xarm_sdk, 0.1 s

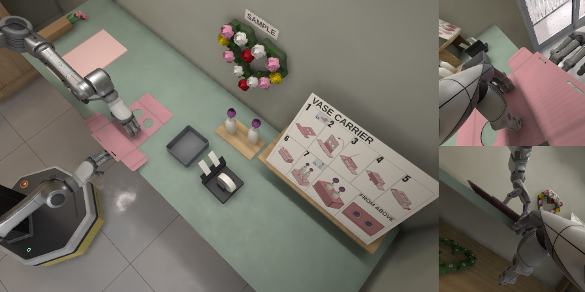R 532 -62 748, 58 30 -75, 67 35 66, 99, tips 9 -7 133, 25 109 136, 6 108 136, -11 110 131. L 667 36 818, -6 -4 -100, -46 89 -1, 64, tips 12 -11 133, 25 -91 135, 7 -90 134, -11 -93 131. Base. Camera 858 -641 1930, 13 38 -91, 95 -32 0
right.set_servo_cartesian([532.5, -62.1, 747.7, 138.9, 0.0, 117.5])
right.set_gripper_position(814)
right.move_thumb(9.2, -7.2, 133.4)
right.move_index(24.8, 108.8, 135.7)
right.move_middle(6.3, 107.9, 135.6)
right.move_ring(-11.3, 109.6, 131.3)
left.set_servo_cartesian([666.7, 35.5, 818.1, -179.7, -3.9, -152.5])
left.set_gripper_position(523)
left.move_thumb(12.1, -10.8, 133.5)
left.move_index(24.6, -91.4, 135.2)
left.move_middle(6.7, -90.1, 134.0)
left.move_ring(-11.3, -92.5, 131.3)
base.move(0.0, 0.0, 0.0)

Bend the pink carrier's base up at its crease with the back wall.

right.set_servo_cartesian([535.4, -61.8, 776.9, 139.0, 0.0, 117.6])
right.set_gripper_position(821)
right.move_thumb(9.1, -7.3, 133.4)
right.move_index(24.7, 108.8, 135.6)
right.move_middle(6.4, 110.0, 135.3)
right.move_ring(-11.4, 110.2, 131.3)
left.set_servo_cartesian([666.2, 37.1, 812.6, -180.3, -4.2, -152.4])
left.set_gripper_position(538)
left.move_thumb(12.1, -9.8, 134.5)
left.move_index(24.7, -92.0, 135.2)
left.move_middle(6.4, -91.3, 135.3)
left.move_ring(-11.3, -92.4, 131.3)
base.move(0.0, 0.1, 0.0)
